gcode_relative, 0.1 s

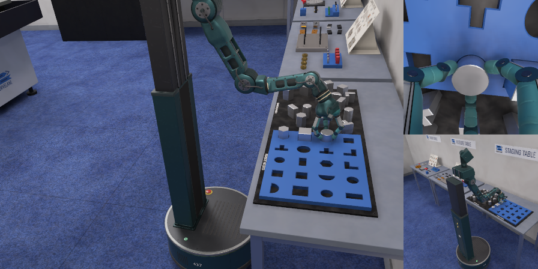R 570 -34 868, 5 -5 -100, -93 36 -7, 45, tips 0 -31 152, 26 15 151, -27 15 152. Base. Camera 579 -1426 1708, -32 79 -51, 94 32 -10

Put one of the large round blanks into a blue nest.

G91 G1 X-0.3 Y0.3 Z8.0 A1.3 B1.4 C0.0 S45.5
M100 (index) 1.2 0.1 -0.9
